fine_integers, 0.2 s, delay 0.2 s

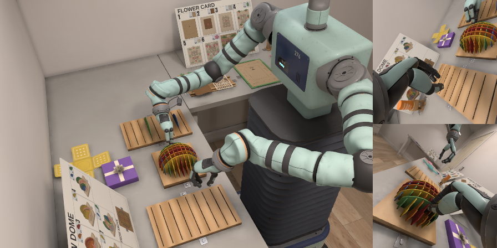R 507 -55 77, 1 36 -93, 15 92 36, 0, tips 12 33 104, 14 44 106, 5 37 55. L 486 227 170, 0 0 -100, -88 48 0, 13, tips 13 -26 104, 18 -52 105, 3 -52 105. Base. Camera 721 828 972, -22 -72 -66, -94 33 -4
50722,-5488,7685,-2357,-30655,-5707,0,1229,3313,10449,1385,4364,10564,521,3663,5526,48580,22682,17009,16089,-26971,-72,1340,1266,-2613,10417,1828,-5191,10518,325,-5235,10485,0,0,0

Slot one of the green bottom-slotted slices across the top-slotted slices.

50786,-5639,8402,-2348,-30665,-5693,0,1204,2982,10381,1334,4647,10568,519,3661,5602,48611,22693,16999,16093,-26957,-94,1353,1268,-2613,10470,1826,-5163,10457,329,-5160,10482,20,-6,0
